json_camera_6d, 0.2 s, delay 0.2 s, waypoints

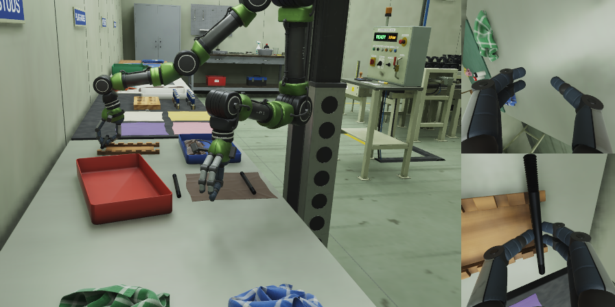R -525 -54 1691, -36 91 21, -92 -30 -26, 8, tips 0 -13 144, 12 12 146, -12 12 146. L -53 99 1049, -22 90 -37, 21 42 88, 40, tips 0 29 145, 12 -28 146, -12 -28 146. Base. Camera 1316, 4 -96 -29
{"right": {"position": [-0.525, -0.054, 1.691], "rotation": [0.175, 0.288, -0.942, -0.918, -0.298, -0.261], "gripper": 0.008, "thumb": [0.000, -0.013, 0.144], "index": [0.012, 0.012, 0.146], "middle": [-0.012, 0.012, 0.146]}, "left": {"position": [-0.053, 0.099, 1.049], "rotation": [-0.951, -0.120, 0.284, 0.212, 0.415, 0.885], "gripper": 0.040, "thumb": [0.000, 0.029, 0.145], "index": [0.012, -0.028, 0.146], "middle": [-0.012, -0.028, 0.146]}, "base": [0.000, 0.000, 0.000]}

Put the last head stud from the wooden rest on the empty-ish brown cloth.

{"right": {"position": [-0.448, -0.077, 1.682], "rotation": [0.174, 0.288, -0.942, -0.856, -0.428, -0.289], "gripper": 0.000, "thumb": [0.000, 0.005, 0.136], "index": [0.012, -0.005, 0.138], "middle": [-0.012, -0.004, 0.139]}, "left": {"position": [-0.053, 0.099, 1.049], "rotation": [-0.951, -0.120, 0.284, 0.212, 0.415, 0.885], "gripper": 0.040, "thumb": [0.000, 0.030, 0.145], "index": [0.012, -0.027, 0.146], "middle": [-0.012, -0.028, 0.146]}, "base": [-0.001, 0.000, 0.000]}
